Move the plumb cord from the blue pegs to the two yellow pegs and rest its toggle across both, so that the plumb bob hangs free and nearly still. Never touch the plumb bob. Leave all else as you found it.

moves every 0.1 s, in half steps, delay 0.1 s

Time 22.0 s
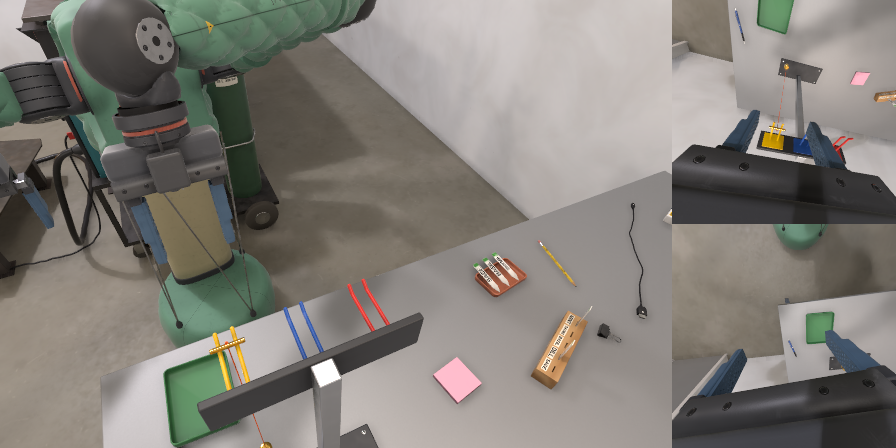C545 R373616358500600500587500549110e250580376 L460590328514594469591500540066e505556460

hold
L499496506
hold
hold
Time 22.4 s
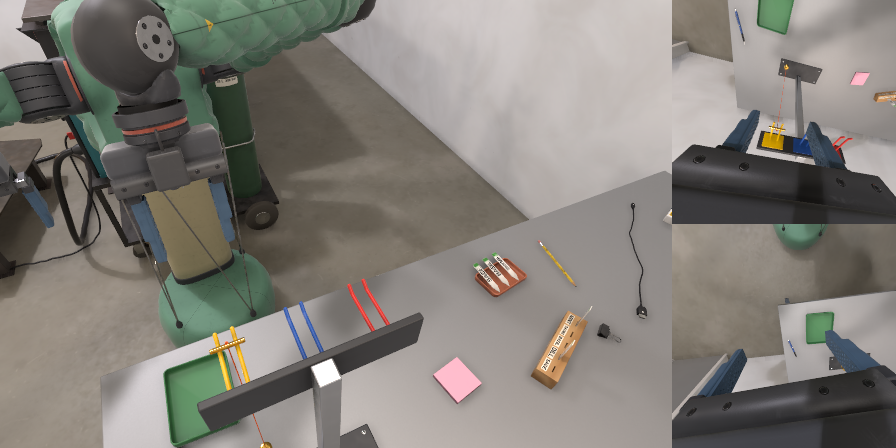C545 R373616358500600500587500549110e250580376 L460590328514594469591500540066e505556461

hold
hold
hold
hold
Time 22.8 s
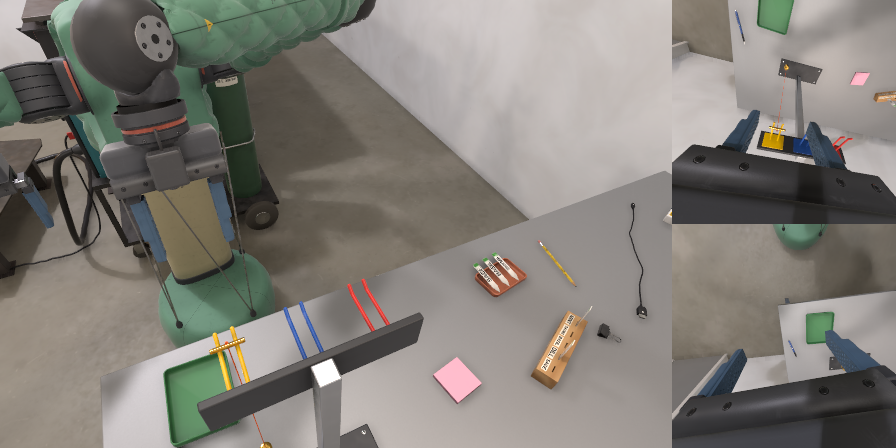C545 R373616358500600500587500549110e250580376 L460590328514594469591500540066e505556461

done
